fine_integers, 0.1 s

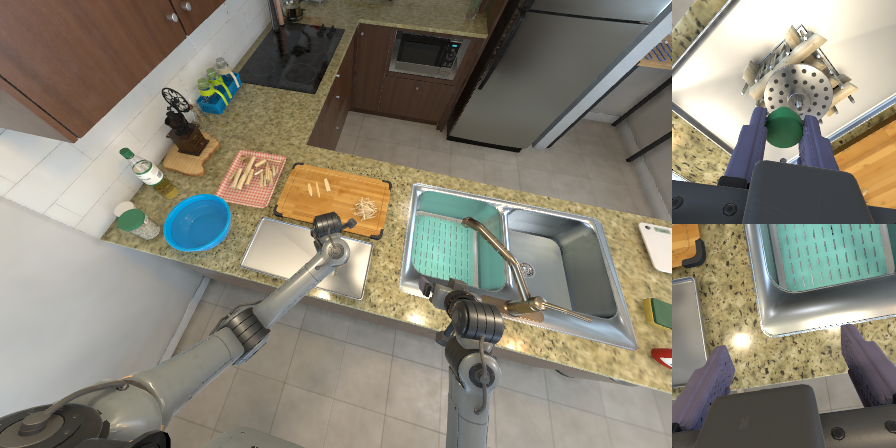R 429 -231 1161, 50 0 -87, 0 -100 0, 94. L 489 111 1038, 0 -1 -100, 78 62 0, 30. Base. Head 15 63. Camera 221 16 1815, 44 12 -89, 26 -97 0
42852,-23100,116135,30340,29,8125,9400,48890,11082,103828,13676,28260,-88,3009,0,0,0,2607,10985

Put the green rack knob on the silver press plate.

42883,-23097,116155,30339,30,8120,9400,49520,12317,103725,11370,29313,8,2019,2,13,0,2603,10985
